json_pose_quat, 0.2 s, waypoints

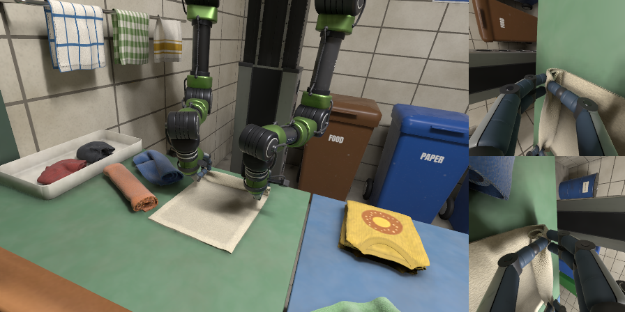R 305 -80 847, -79 0 -62, -62 0 79, 0, tips 0 -7 146, 12 8 148, -12 7 148. L 305 125 845, -79 0 -62, 62 0 -79, 0, tips 0 10 146, 12 -8 148, -12 -7 148. Base. Camera 1011 264 1273, -86 -29 -43, -36 93 8
{"right": {"position": [0.305, -0.080, 0.847], "rotation": [0.309, 0.635, -0.636, -0.311], "gripper": 0.000, "thumb": [0.000, -0.007, 0.146], "index": [0.012, 0.008, 0.148], "middle": [-0.012, 0.007, 0.148]}, "left": {"position": [0.305, 0.125, 0.845], "rotation": [0.309, -0.636, -0.635, 0.310], "gripper": 0.000, "thumb": [0.000, 0.010, 0.146], "index": [0.012, -0.008, 0.148], "middle": [-0.012, -0.007, 0.148]}, "base": [0.000, 0.000, 0.000]}

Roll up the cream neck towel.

{"right": {"position": [0.321, -0.080, 0.844], "rotation": [0.321, 0.629, -0.630, -0.323], "thumb": [0.000, 0.006, 0.140], "index": [0.012, -0.002, 0.143], "middle": [-0.012, -0.003, 0.143]}, "left": {"position": [0.321, 0.125, 0.842], "rotation": [0.323, -0.630, -0.628, 0.324], "thumb": [0.000, -0.004, 0.140], "index": [0.012, 0.005, 0.143], "middle": [-0.012, 0.004, 0.143]}}
